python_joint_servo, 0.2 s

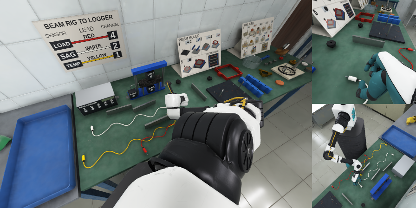R joints -37 56 104 3 -80 164, 239 -609 44, 41 -28 -87, -56 -83 0, 15, tips 17 24 106, 18 65 107, 6 43 73, -10 40 65, -22 39 59. Torso joints 426. Base. Head -55 51. Camera 34 -68 703, 36 -51 -78, -82 -57 0
arm.servo_j([-0.645, 0.974, 1.810, 0.055, -1.388, 2.856])
arm.gripper.move(0.015)
arm.move_thumb(0.017, 0.024, 0.106)
arm.move_index(0.018, 0.065, 0.107)
arm.move_middle(0.006, 0.043, 0.073)
arm.move_ring(-0.010, 0.040, 0.065)
arm.move_little(-0.022, 0.039, 0.059)
torso.move(0.426)
base.move(0.000, 0.000, 0.000)
head.move(-0.959, 0.891)

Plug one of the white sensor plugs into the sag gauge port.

arm.gripper.move(0.016)
arm.move_thumb(0.017, 0.025, 0.107)
arm.move_index(0.017, 0.068, 0.108)
arm.move_middle(0.006, 0.044, 0.074)
arm.move_ring(-0.010, 0.041, 0.066)
arm.move_little(-0.021, 0.040, 0.060)
head.move(-0.957, 0.891)
